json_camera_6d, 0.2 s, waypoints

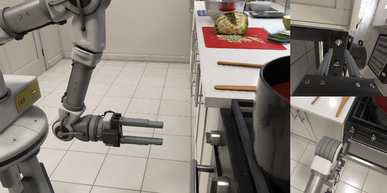R 33 94 644, 99 6 -15, -1 -89 -45, 40. Camera 1209, -1 -89 -45
{"arm": {"position": [0.033, 0.094, 0.644], "rotation": [0.159, -0.445, 0.881, -0.015, -0.894, -0.448], "gripper": 0.040}}

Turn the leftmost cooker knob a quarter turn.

{"done": true}
